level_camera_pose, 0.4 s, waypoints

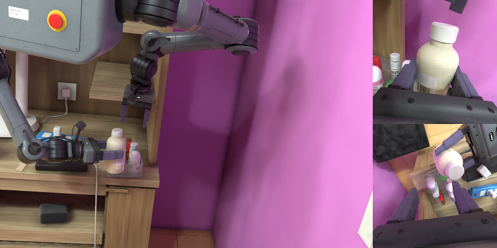R -93 632 1446, -8 98 15, -100 -8 -1, 66. L -141 743 1434, 90 7 43, 43 0 -90, 64. Base. Camera 1560, 5 39 92, 99 -14 0
R477658612492598515400492499066 L465686608590507543543500410064 B500500500

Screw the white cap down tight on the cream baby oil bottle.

R493657616482592534402482497066 L465680612590507543543500410054
